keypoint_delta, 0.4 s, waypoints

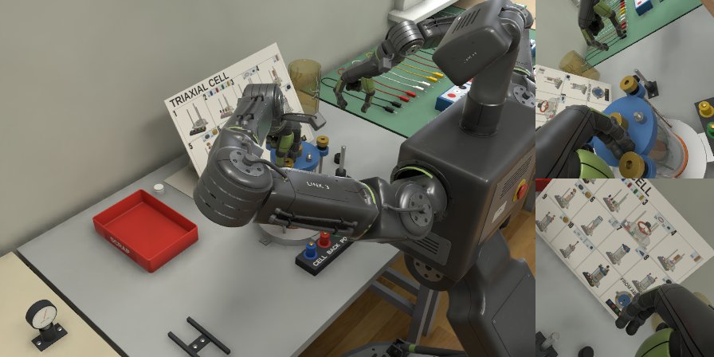R 226 764 1281, 1 100 -1, -91 2 42, 38, tips 15 20 125, 23 73 125, 6 74 125, -10 40 66, -22 39 60. L 44 737 1000, -2 100 -3, -37 -4 -93, 32, tips 15 -23 125, 24 -71 126, 6 -70 126, -10 -40 66, -22 -39 59. Base. Camera 965, 0 62 79, 100 -1 0

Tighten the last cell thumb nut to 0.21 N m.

R500500500504501499496501502i500500500m500501500r500500499l500500500 L500499501534500493471499507t500500500i500500500m500499500r500500499l500500500 B500500500
